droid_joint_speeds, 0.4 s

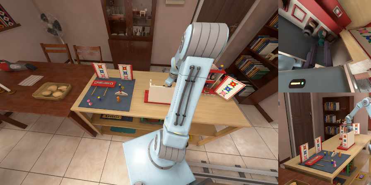R joints 30 22 -4 114 -11 51 103, 426 -242 199, 0 0 -100, 47 -88 0, 20. Torso joints 526. Base. Head -19 49. Camera 14 159 710, 62 -21 -76, -32 -95 0

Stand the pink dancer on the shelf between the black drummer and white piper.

[0.00, -0.04, 0.00, -0.04, -0.04, 0.10, -0.02, 0.72, 0.000, 0.000, 0.000, 0.000, 0.00, 0.00]
